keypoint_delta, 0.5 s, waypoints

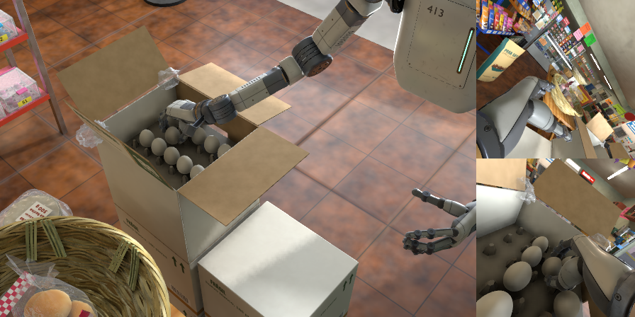R -217 1057 1128, -33 93 12, -74 -34 57, 39, tips 16 16 125, 24 71 125, 7 71 125, -11 42 58, -22 41 53. L 330 891 692, -95 0 32, 32 -3 95, 96, tips 15 12 123, 21 -106 124, 4 -106 125, -13 -107 122, -28 -104 102. Camera 1924, -2 72 69, 100 3 0

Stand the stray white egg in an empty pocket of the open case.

R500505500489494509511504492t500509499i499498500m500495499r500500500l500500500 L500500500
